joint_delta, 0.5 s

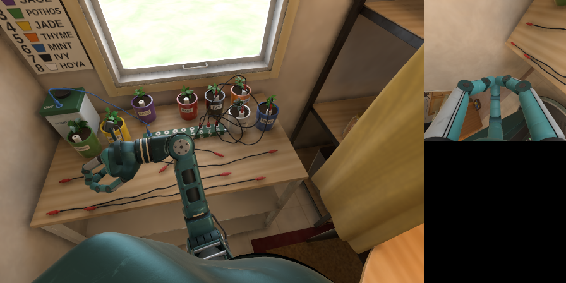R joints -59 20 115 92 -84 135, 69 438 290, -68 46 -57, 48 -31 -82, 0, tips 0 -9 152, 7 4 152, -7 4 153. Torso joints 635. Base. Head 41 52. Camera 83 50 764, 47 41 -78, 66 -75 0

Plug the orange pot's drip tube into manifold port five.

R498501498499501499501t500503499i495497498m505497497 B599506566
